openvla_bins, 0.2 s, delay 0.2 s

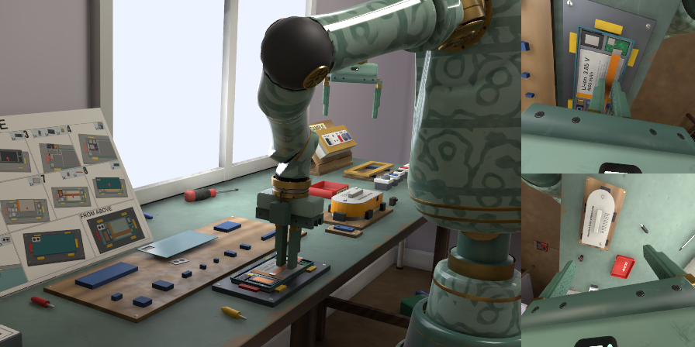R 222 -153 1560, -5 98 20, -100 -6 2, 110. L 47 155 1120, -4 98 21, 86 14 -49, 11. Camera 415, 5 -98 -20

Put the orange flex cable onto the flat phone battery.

128 128 128 128 128 128 255 128 130 128 128 128 128 22
